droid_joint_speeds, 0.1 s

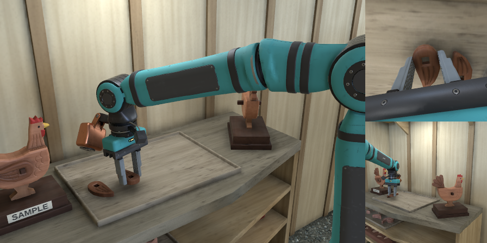R joints -48 0 107 1 78 13, 438 419 45, -7 -5 -100, -57 82 0, 41. Camera -454 515 565, 89 -24 -38, -26 -96 -1

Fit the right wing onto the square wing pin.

[0.06, -0.07, -0.02, 0.12, 0.03, 0.08, 0.71]
